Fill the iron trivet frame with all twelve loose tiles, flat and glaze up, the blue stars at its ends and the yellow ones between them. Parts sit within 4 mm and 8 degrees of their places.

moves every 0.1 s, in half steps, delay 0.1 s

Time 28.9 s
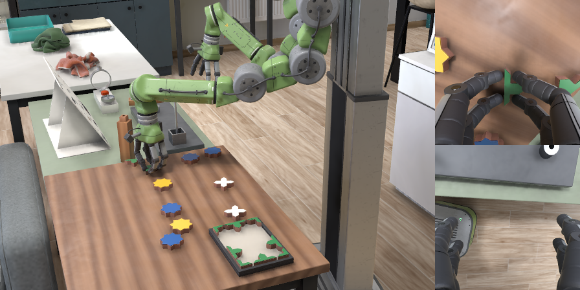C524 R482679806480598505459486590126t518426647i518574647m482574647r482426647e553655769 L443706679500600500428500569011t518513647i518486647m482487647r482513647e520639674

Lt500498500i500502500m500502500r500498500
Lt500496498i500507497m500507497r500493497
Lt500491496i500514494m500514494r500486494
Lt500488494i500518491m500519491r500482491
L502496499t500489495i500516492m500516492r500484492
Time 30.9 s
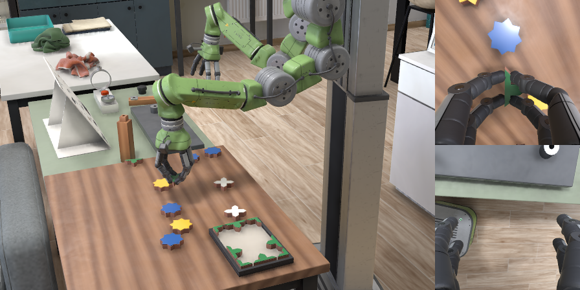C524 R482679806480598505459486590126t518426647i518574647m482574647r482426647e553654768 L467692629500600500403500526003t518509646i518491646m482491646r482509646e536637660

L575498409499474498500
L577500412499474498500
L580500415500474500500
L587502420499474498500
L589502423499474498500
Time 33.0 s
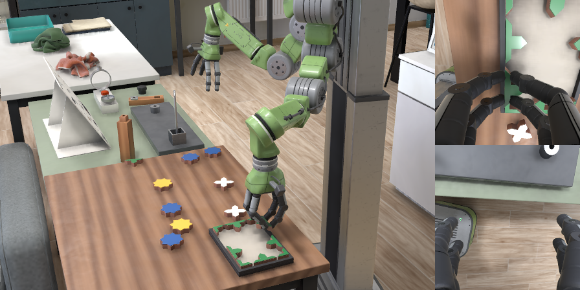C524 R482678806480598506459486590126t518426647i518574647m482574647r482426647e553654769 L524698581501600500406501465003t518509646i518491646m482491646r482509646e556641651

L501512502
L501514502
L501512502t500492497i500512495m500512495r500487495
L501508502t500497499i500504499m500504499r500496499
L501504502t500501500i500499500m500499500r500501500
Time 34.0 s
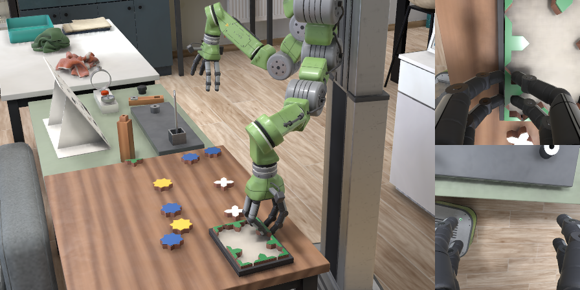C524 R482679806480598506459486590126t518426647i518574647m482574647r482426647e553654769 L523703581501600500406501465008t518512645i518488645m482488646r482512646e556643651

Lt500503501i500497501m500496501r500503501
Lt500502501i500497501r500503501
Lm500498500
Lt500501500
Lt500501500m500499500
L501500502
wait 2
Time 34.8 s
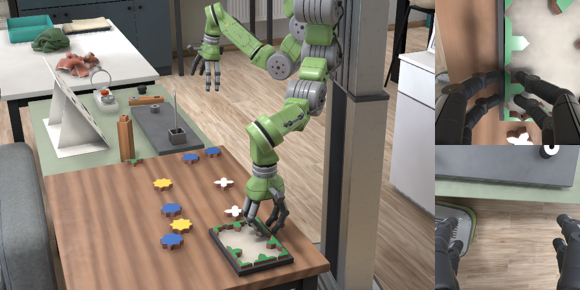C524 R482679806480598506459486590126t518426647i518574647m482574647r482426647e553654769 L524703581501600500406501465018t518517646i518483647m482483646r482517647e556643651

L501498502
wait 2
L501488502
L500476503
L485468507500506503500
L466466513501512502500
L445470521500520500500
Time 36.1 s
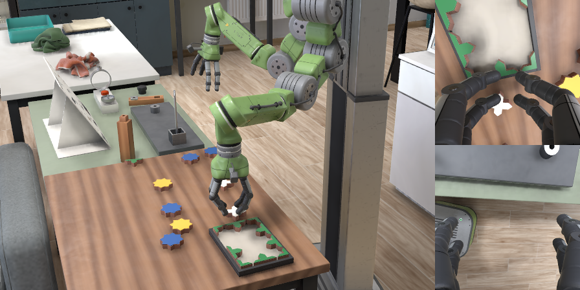C524 R482679805480598505459486590126t518426647i518574647m482574647r482426647e553654768 L500693592501600500400501494018t518517646i518483647m482483646r482517647e550638651

L408492568501536502500
L411492571501534502500
L414494574501534502500
L418494579500534503500
L421496584500534503500
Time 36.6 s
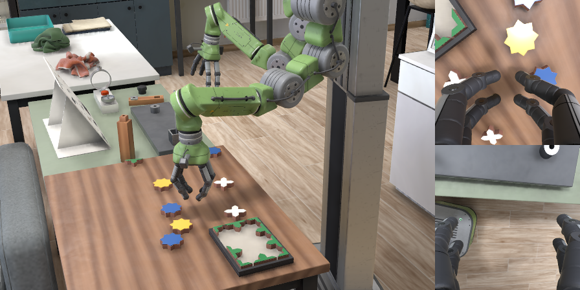C524 R482679806480598506459486590126t518426647i518574647m482574647r482426647e553654768 L476691610501600500403501525018t518517646i518483647m482483646r482517647e540636653

L424494587501534502500
L428496588501534502500
L431498591501534502500
L435498593501534502500
L438498596501536502500
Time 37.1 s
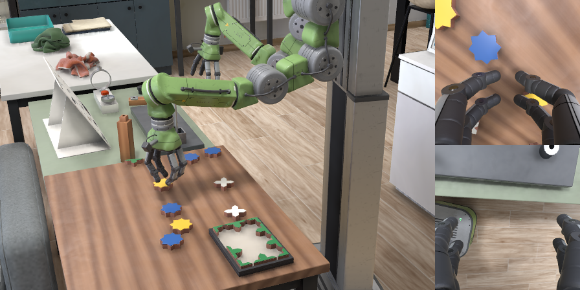C524 R482679806480598506459486590126t518426647i518574647m482574647r482426647e554654768 L457691633501600500416501554018t518517646i518483647m482483646r482517647e530635658

L442500598501536502500
L444500601501538502500
L446500602501540502500
L448500603501540502500
L451504603501540502500
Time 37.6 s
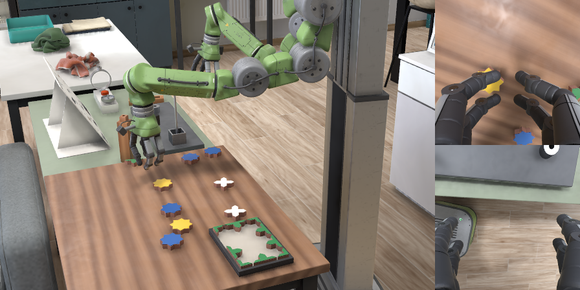C524 R482679806480598506459486590126t518426647i518574647m482574647r482426647e554654768 L442691659501600500438501579018t518517646i518483647m482483646r482517647e519632666

L453506604501542502500
L456508602501544502500
L460510598501544502500
L467512584501538502500
L474514568503532503500
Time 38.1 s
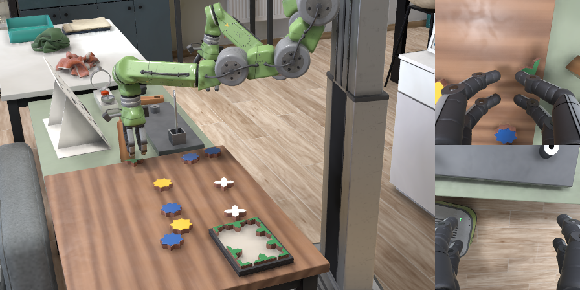C524 R482679806480598506459486590126t518426647i518574647m482574647r482426647e554654768 L430694686501600500472501596018t518517646i518483647m482483646r482517647e507627677

L484516546503522503500
L491518526501512502500
L498510510501506502500
L501502502
hold
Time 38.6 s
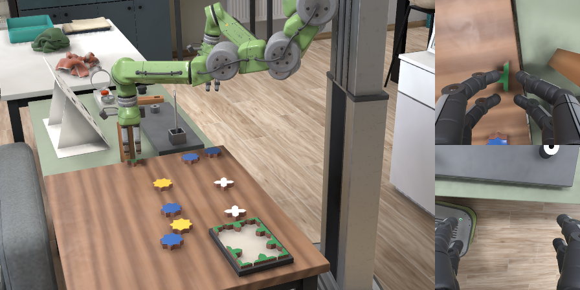C524 R482679806480598505459486590126t518426647i518574647m482574647r482426647e554654768 L427698695501600500487500599018t518517646i518483647m482483646r482517647e502624682

hold
hold
hold
L502500496
hold
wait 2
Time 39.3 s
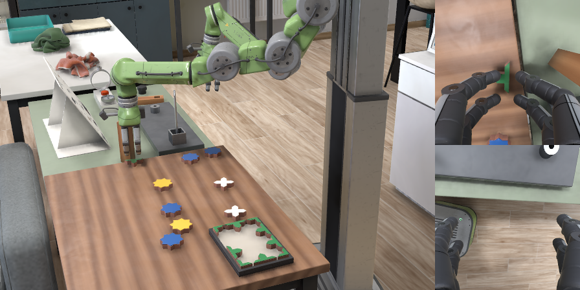C524 R482679806480598505459486590126t518426647i518574647m482574647r482426647e554654768 L426698694500600501486499599018t518517646i518483647m482483646r482517647e502625682

L503512497498500501500
L503528497
L504536499
L502532499t500498500i500503500m500502500r500497500
L502524499t500495500i500505500m500504500r500495500
L502514499i500505500m500504500r500495500
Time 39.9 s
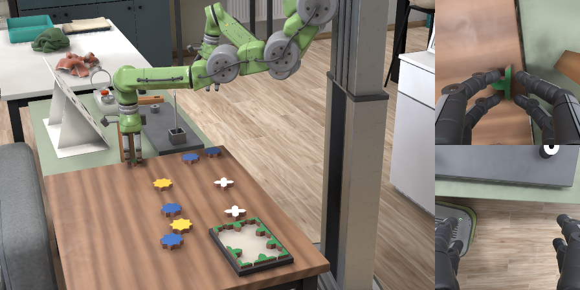C524 R482679806480598505459486590126t518426647i518574647m482574647r482426647e554654768 L427704694500600500486500599018t518517646i518483647m482483646r482517647e502627682

Lt500495500i500505500m500505500r500495500
Lt500499500i500502500m500501500r500498500
Lt500493497i500511496m500510496r500489496
Lt500487494i500519491m500519491r500481491
Lt500485493i500522489m500522490r500478489
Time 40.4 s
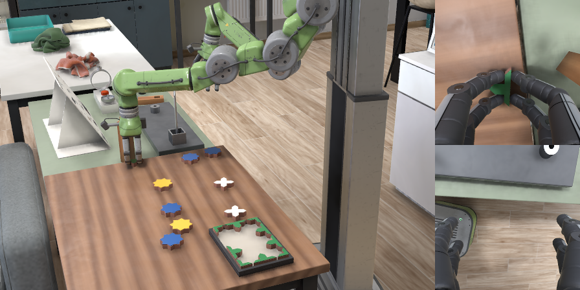C524 R482679806480598505459486590126t518426647i518574647m482574647r482426647e554654768 L427706694500600500486500599006t518511646i518489646m482489646r482510646e501627682

Li500520490m500520491r500480490
Lt500487494i500519490m500518491r500481490
L504488499t500488494i500518491m500517492r500482491
L503478497500498500500t500489495i500517492m500516493r500483492
L505466488500494500500i500516492m500515493r500484492
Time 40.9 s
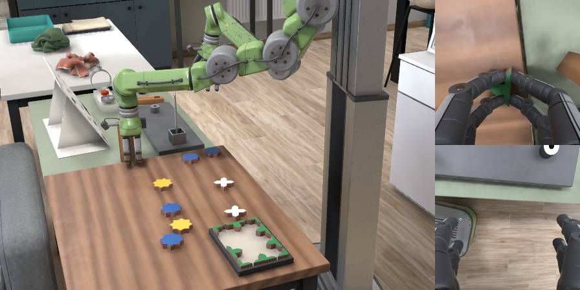C524 R482679806480598505459486590126t518426647i518574647m482574647r482426647e554654768 L427706694500600500487500599003t518510646i518491646m482490645r482509646e502627682

L506460474500488500500
L511460448500480500500t500490495
L515468426500470500500i500515493r500485493
L520474406500462500500
L522478397499458498500
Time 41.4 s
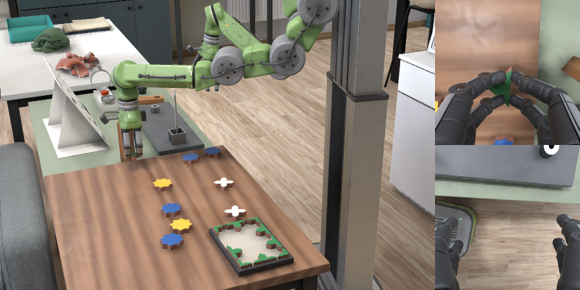C524 R482679806480598505459487590126t518426647i518574647m482574647r482426647e554654768 L428697685499600500473500596003t518510646i518491646m482490646r482509646e505627677

L526482393500458497500
L529486393502460499500t500489495i500516492r500484492
L534488392500460500500
L538490394499460498500
L540492394499460498500
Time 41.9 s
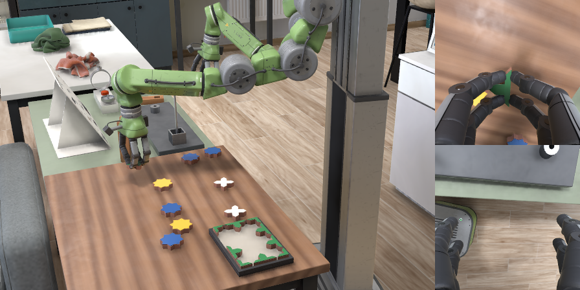C524 R482679806480598505459486590126t518426647i518574647m482574647r482426647e554654768 L434693657500600501440499580003t518510646i518491646m482490646r482509646e512630666

L542494395499462498500
L544496398497462500500
L550496399499462498500
L554496400500464500500
L557496404500464500500
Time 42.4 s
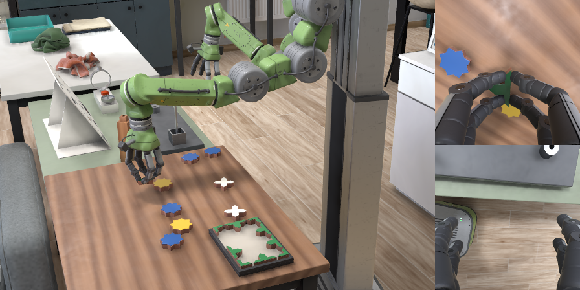C524 R482679806480598505459486590126t518426647i518574647m482574647r482426647e554654768 L445692631500600500416500554003t518510646i518491646m482490646r482509646e518632655

L559498407499464498500
L562498407499464498500
L566502408499464498500
L569502412499462498500
L573500416498462501500
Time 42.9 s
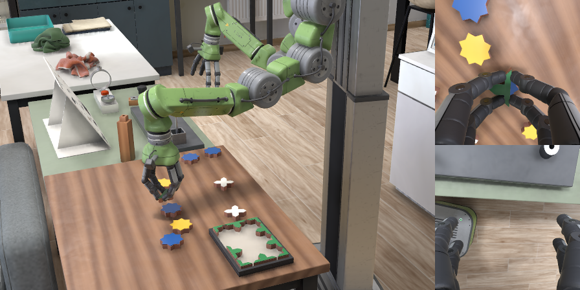C524 R482679806480598505459486590126t518426647i518574647m482574647r482426647e554654768 L460691606500600501403500525003t518510646i518491646m482490646r482509646e526634646

L575502419498462501500
L580504421499462498500
L582506424499462498500
L582508429499462498500
L580512436500462500500
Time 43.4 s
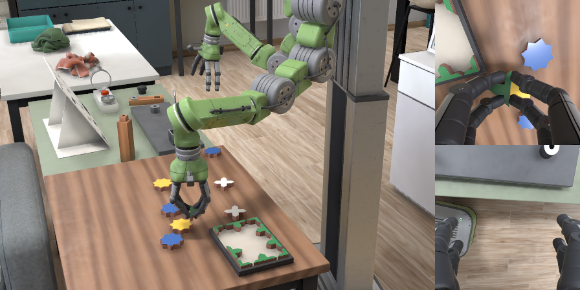C524 R482678806480598506459486590126t518426647i518574647m482574647r482426647e554654768 L480693584500600500400500490003t518510646i518491646m482490646r482509646e534636639

L571512447500466500500
L558514460499472498500
L539516475499480498500
L522514486499488498500
L512510495
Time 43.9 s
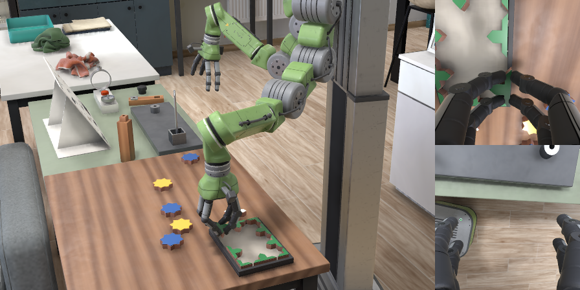C524 R482678805480598506459486590126t518426647i518574647m482574647r482426647e553654768 L496697571500600500407500464003t518510646i518491646m482490646r482509646e540638634

hold
hold
Le501486504
hold
hold
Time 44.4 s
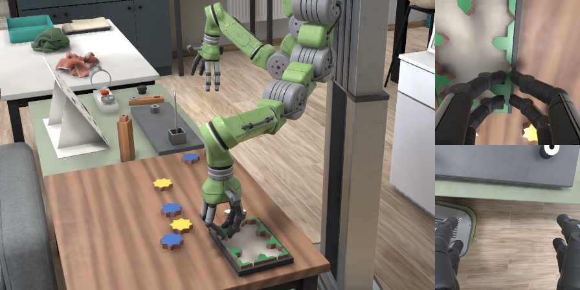C524 R482678805480598506459486590126t518426647i518574647m482574647r482426647e553654768 L497698571501600500408501461003t518510646i518491646m482490646r482509646e540638634

L501500502
L501504504498502501500
L501510504
L501514502
L501514502
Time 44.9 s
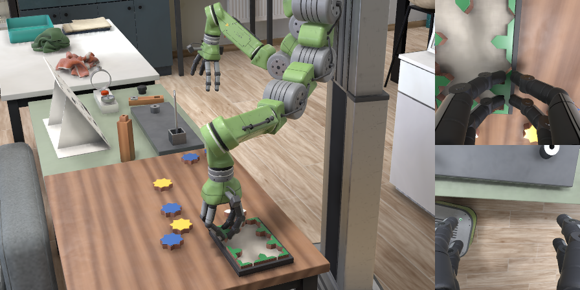C524 R482678805480598506459486590126t518426647i518574647m482574647r482426647e553654768 L497699571500600500407500462003t518510646i518491646m482490646r482509646e541638635

L501512502t500492497i500512495m500512495r500488495
L501508502t500497499i500504498m500504498r500496498
L501504502t500501500i500499500m500499500r500501500
L501502502t500501500i500499500m500499500r500501500
Lt500502500i500499500m500498500r500501500
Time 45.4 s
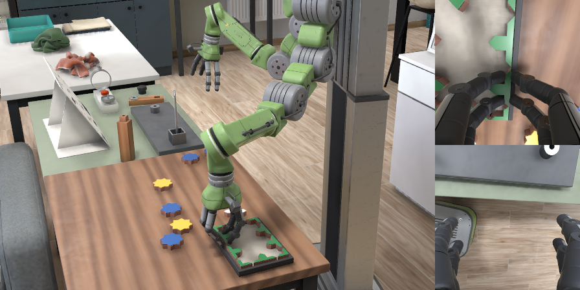C524 R482678805480598506459486590126t518426647i518574647m482574647r482426647e553654768 L497703571500600500407500462005t518511646i518490646m482489646r482510646e541639635

Lt500502500i500498500m500498500r500502500
Lt500504500i500496500m500496500r500504500
Lt500503500m500497500r500504500
Lt500503500i500496500m500497500r500504500
Li500497500r500503500
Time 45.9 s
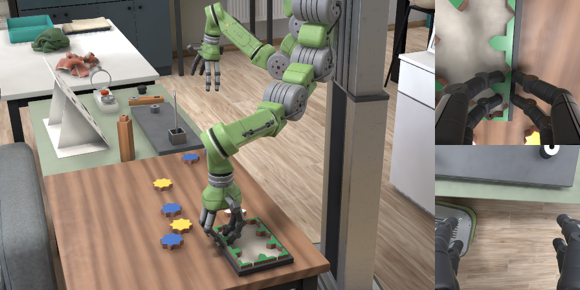C524 R482678805480598506459486590126t518426647i518574647m482574647r482426647e553654768 L497703571500600500407500462013t518515646i518486646m482485646r482514646e541639635

Lm500498500
Lt500501500
Li500499500r500501500
L503498503
L502498506
hold
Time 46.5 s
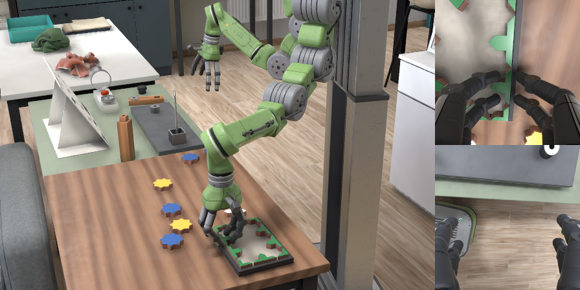C524 R482678805480598506459486590126t518426647i518574647m482574647r482426647e553654768 L497703571500600500407500462018t518517646i518483646m482483646r482517646e541639635

hold
hold
L501486502
L501474502
L501464502
L501462502
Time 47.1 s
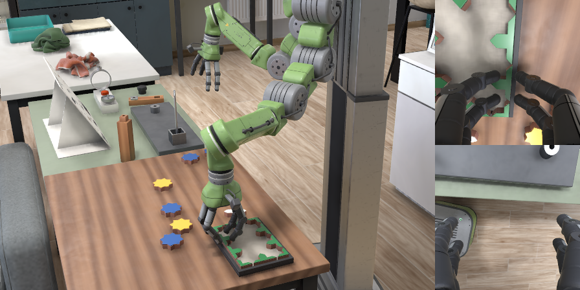C524 R482678805480598506459486590126t518426647i518574647m482574647r482426647e553654768 L497700571500600499407500462019t518517646i518483646m482483646r482517646e541639635

L503466500
L501474502
L501484502
hold
hold
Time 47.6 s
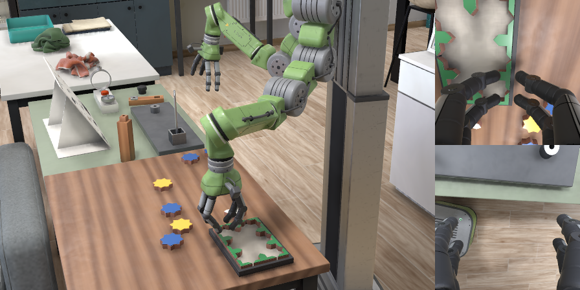C524 R482678805480598506459486590126t518426647i518574647m482574647r482426647e553654768 L497693571500600500407500462019t518517646i518483646m482483646r482517646e541636635

hold
B496500500
B485500500
B469500500
B454500499
B444501499
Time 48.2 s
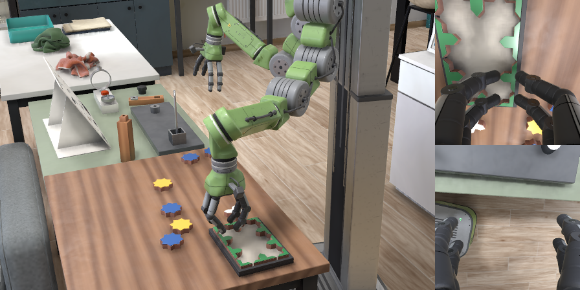C524 R486679806480598506459486590126t518426647i518574647m482574647r482426647e559654769 L501694572501600500407501462019t518517646i518483646m482483646r482517646e547636636

B441501499
B445500500
B455499500
B470500500
B487500499
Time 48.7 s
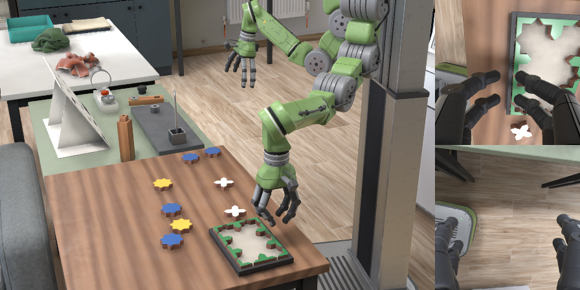C524 R517678811479598506459486590126t518426647i518574647m482574647r482426647e587654773 L531693576499600500407499462019t518517646i518483646m482483646r482517646e574636640

hold
hold
hold
hold
hold
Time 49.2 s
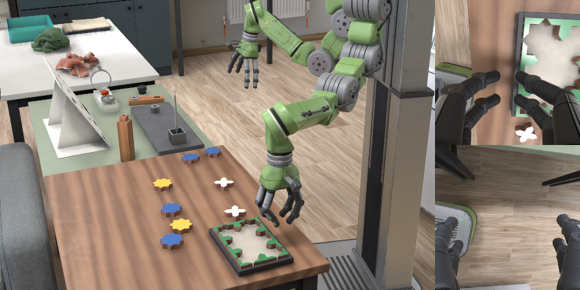C524 R518679811480598506459486590126t518426647i518574647m482574647r482426647e590654774 L532694577500600500407500463019t518517646i518483646m482483646r482517646e577636640

hold
hold
hold
hold
hold
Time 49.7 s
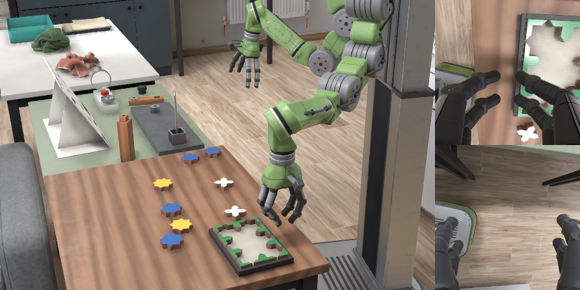C524 R519678811479598506459486590126t518426647i518574647m482574647r482426647e590654774 L533693577500600500407500463019t518517646i518483646m482483646r482517646e577636640

L497498508497504500500t500506500i500494500m500494500r500506500
L490496516493510498500t500512500i500489500m500488500r500511500
L478498530489516496500
L470500542486522496500i500493500r500507500
L460500555480528496500
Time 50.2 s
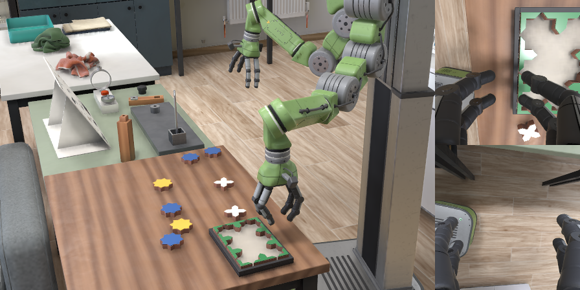C524 R519678811479598506459486590126t518426647i518574647m482574647r482426647e590654774 L530693580501600495405500469037t518527646i518474646m482474646r482526646e576637644

L452500567478534496500
L447502580473540497500
L444500588469542498500
L445502595469544501500
L446502600470544502500
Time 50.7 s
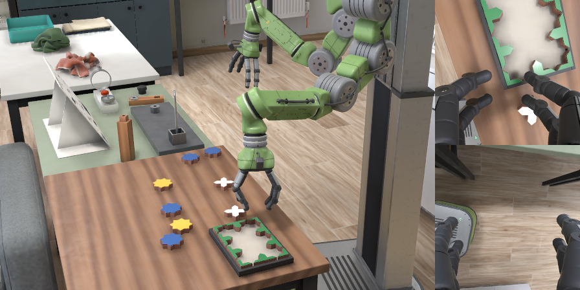C524 R519679811480598506459486590126t518426647i518574647m482574647r482426647e590654774 L518694597500596474400500500042t518529646i518471646m482471646r482529646e579643659

L451504600471544506500
L456504602471544509500
L461504602472544511500
L465504604474544512500
L471506601475542514500
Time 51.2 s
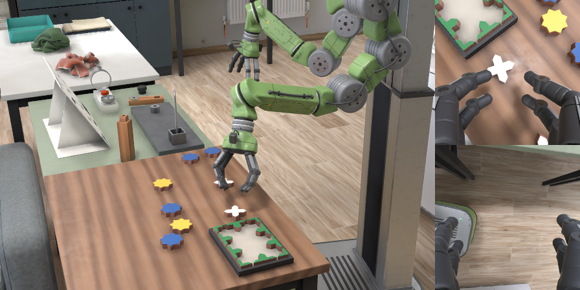C524 R519679811480598506459486590126t518426647i518574647m482574647r482426647e590654774 L504694622480586452408500538042t518529646i518471646m482471646r482529646e590649674

L476506597476542515500
L482504584481536514500
L488504569485530513500
L494502548491522511500
L499504533494516508500
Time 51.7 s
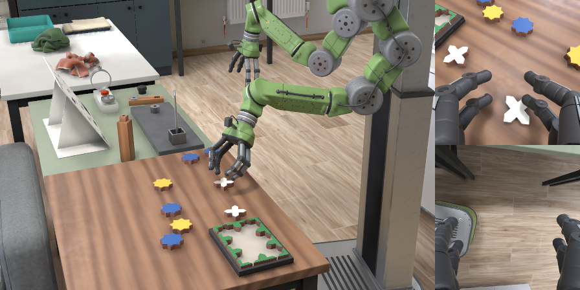C524 R519679811480598506459486590126t518426647i518574647m482574647r482426647e590654774 L498695645454571447425501566042t518529646i518471646m482471646r482529646e604653677

L499500517
hold
hold
hold
hold
L502500499
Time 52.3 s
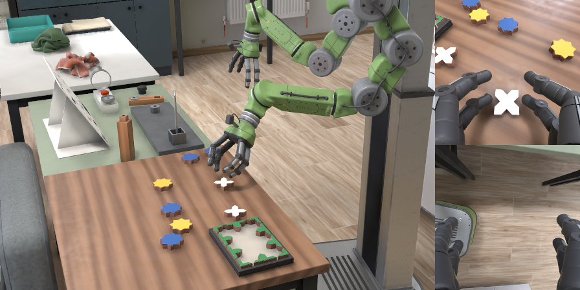C524 R519679811480598506459486590126t518426647i518574647m482574647r482426647e590654774 L497695650448568449430500571042t518529646i518471646m482471646r482529646e606653677

hold
L502500499
L502500499
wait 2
L502514499
L499528498
L499536498
L502534499t500498500i500503500m500502500r500498500
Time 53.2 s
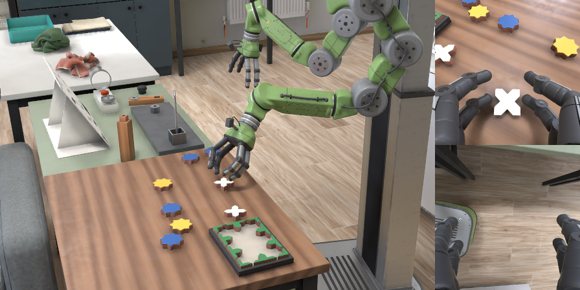C524 R519679811480598506459486590126t518426647i518574647m482574647r482426647e590654774 L497698650448568449430500571042t518529646i518471646m482471646r482529646e606654677

L502524499t500493500i500505500m500508500r500492500
L503516500t500490500m500510500r500495500
Lt500496500i500505500m500504500r500495500
Lt500496500i500505500m500504500r500495500
Li500505500m500499500r500500501
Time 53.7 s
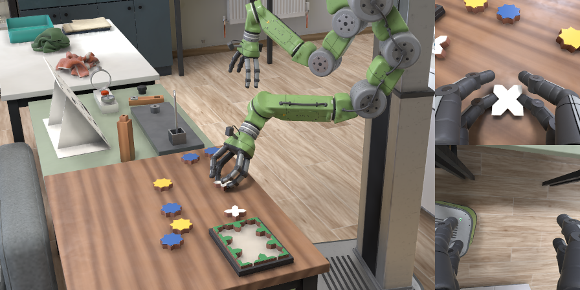C524 R519679811480598506459486590126t518426647i518574647m482574647r482426647e590654774 L497704650448568449430500571029t518521646i518476646m482478646r482524647e606655677

Lt500497500i500504499m500505499r500495499
Lt500490497i500514495m500517495r500484494
Lt500484493i500523489m500527489r500474488
L502498499t500488494i500517492m500524490r500476490
L502490499t500509503i500490505m500503500r500496500
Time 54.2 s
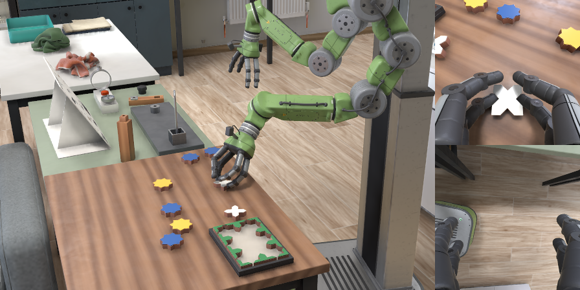C524 R519679811480598506459486590126t518426647i518574647m482574647r482426647e590654774 L497704650448568449430500571003t518511643i518491642m482478647r482522647e606655677

L502478499m500504500
L501464489500498500500r500495499
L500456476500496500500m500505500
L501456452500494500500m500506499r500494499
L501460431498490501500i500499500r500494499
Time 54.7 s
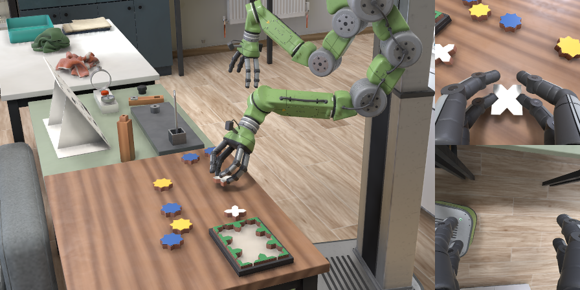C524 R519679811480598506459486590126t518426647i518574647m482574647r482426647e590654774 L497698647449568448429500571021t518519646i518482647m482478648r482522647e606654677

L504468410500488500500m500507498r500493498
L506474397500486500500r500492498
L511482390500486500500m500508498
L517486391498484501500m500508497r500491497
L521490390498484501500m500509497
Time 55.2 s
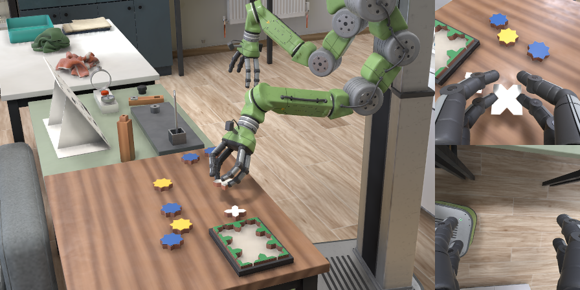C524 R519679811480598506459486590126t518426647i518574647m482574647r482426647e590654774 L497690624454569444422500563022t518519646i518481647m482478648r482522648e601653677

L524494390498484501500r500490497
L524496390500484500500m500510497
L526500393500484500500m500511496r500489496
L529506396499484498500
L531512402497484500500m500512496r500488496
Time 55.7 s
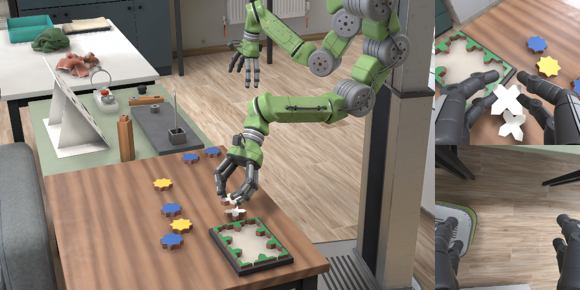C524 R519679811480598506459486590126t518426647i518574647m482574647r482426647e590654774 L503689595462569438415499552022t518519646i518481647m482478648r482522648e594652672

L529514417498486501500m500512496
L523518435500490500500m500513496r500487496
L516520457500494500500m500513495r500487495
L509520477498496501500m500514495r500486495
L505514493
